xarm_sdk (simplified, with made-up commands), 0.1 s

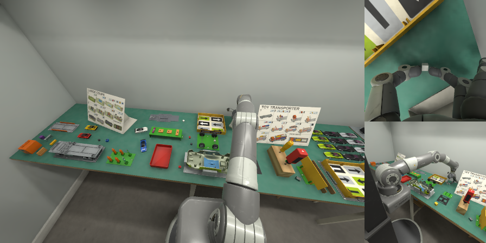R 797 -243 15, 5 -5 -100, 74 -66 7, 15, tips 0 -21 158, 30 125 157, 0 18 160, -30 122 159. Base. Camera 22 162 810, 70 5 -71, 8 -100 0
arm.set_servo_cartesian([796.6, -242.9, 14.6, 175.8, 0.0, 48.2])
arm.set_gripper_position(83)
arm.move_thumb(0.0, -20.5, 157.5)
arm.move_index(30.3, 124.8, 156.7)
arm.move_middle(0.0, 17.7, 160.0)
arm.move_ring(-30.3, 122.5, 159.0)
base.move(0.0, 0.0, 0.0)

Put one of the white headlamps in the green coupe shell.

arm.set_servo_cartesian([796.6, -242.6, 13.8, 175.7, -0.1, 48.2])
arm.set_gripper_position(82)
arm.move_thumb(0.0, -19.9, 157.3)
arm.move_index(30.3, 125.4, 156.1)
arm.move_middle(0.0, 18.0, 160.2)
arm.move_ring(-30.3, 125.8, 155.7)
base.move(0.1, 0.0, 0.0)
